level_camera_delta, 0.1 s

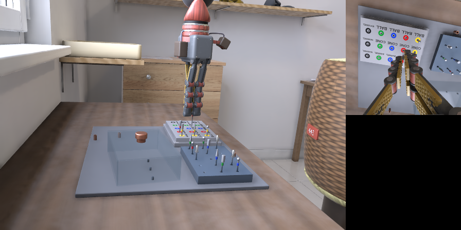R 53 159 714, 0 100 -1, 40 -1 -92, 4. Camera 251, 1 24 97, 100 -6 0

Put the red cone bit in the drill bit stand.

R501510500501500499496
